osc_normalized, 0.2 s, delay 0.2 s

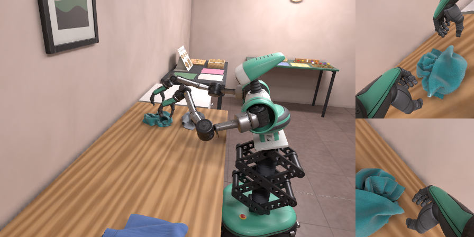R 769 -178 886, 0 1 -100, 96 29 0, 44, tips 15 17 124, 21 76 126, 4 76 125, -12 78 121, -28 79 110. L 650 31 891, 7 2 -100, -100 -2 -7, 40, tips 15 -19 125, 21 -74 126, 4 -74 125, -12 -75 122, -27 -76 109. Base. Camera 261 1580 1540, 18 -90 -39, -98 -21 3

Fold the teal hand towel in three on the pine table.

[0.004, 0.013, -0.046, -0.001, 0.002, 0.050, 0.08, 0.000, 0.000, 0.000, 0.000, 0.000, 0.000, 0.000, 0.000, 0.000, 0.000, 0.000, 0.000, 0.000, 0.000, 0.000, 0.009, -0.018, -0.042, 0.012, -0.068, 0.164, 0.17, 0.000, 0.000, 0.000, 0.000, 0.000, 0.000, 0.000, 0.000, 0.000, 0.000, 0.000, 0.000, 0.000, 0.000, 0.000, 0.000, 0.000, 0.000]
